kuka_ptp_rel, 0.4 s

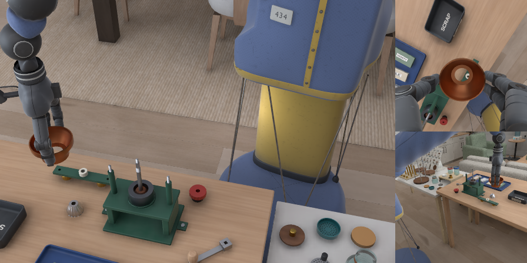R joints 135 46 -137 103 -72 26 -76, 750 -413 187, 0 0 -100, -83 -56 0, 92, tips 0 -57 177, 15 58 179, -15 58 178. Torso joints 527. Camera 1332 227 925, -68 -31 -67, -41 91 0

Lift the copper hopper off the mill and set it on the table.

PTP_REL {A1 -4.79, A2 5.84, A3 0.52, A4 -4.03, A5 -1.42, A6 -4.48, A7 -17.55}
GRIP(77.5)
SET_torso({t1 1.1})
